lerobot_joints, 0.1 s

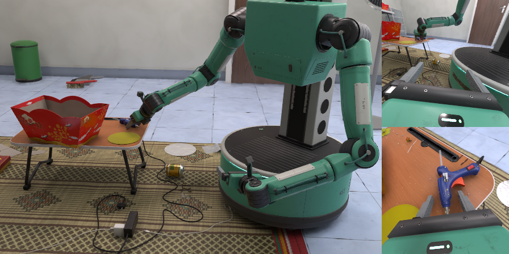R joints -20 42 3 100 -5 -80 -86, 369 -646 280, 11 -70 -70, -99 -15 0, 63. L joints 14 23 -37 77 114 -88 70, 396 53 311, -46 -89 -7, -88 46 -10, 110. Torso joints 228. Camera 1391 914 968, -63 -69 -35, -75 67 1
{"right_j1.pos": -20.1, "right_j2.pos": 41.5, "right_j3.pos": 3.5, "right_j4.pos": 100.5, "right_j5.pos": -5.2, "right_j6.pos": -79.9, "right_j7.pos": -86.1, "right_grip.pos": 57, "left_j1.pos": 13.8, "left_j2.pos": 23.0, "left_j3.pos": -37.4, "left_j4.pos": 77.0, "left_j5.pos": 113.6, "left_j6.pos": -88.3, "left_j7.pos": 70.4, "left_grip.pos": 100, "t1.pos": 227.8}

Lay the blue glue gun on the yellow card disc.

{"right_j1.pos": -20.2, "right_j2.pos": 41.5, "right_j3.pos": 3.6, "right_j4.pos": 100.4, "right_j5.pos": -4.7, "right_j6.pos": -79.8, "right_j7.pos": -86.3, "right_grip.pos": 21, "left_j1.pos": 13.9, "left_j2.pos": 23.0, "left_j3.pos": -37.4, "left_j4.pos": 77.0, "left_j5.pos": 113.6, "left_j6.pos": -88.3, "left_j7.pos": 70.4, "left_grip.pos": 100, "t1.pos": 227.8}
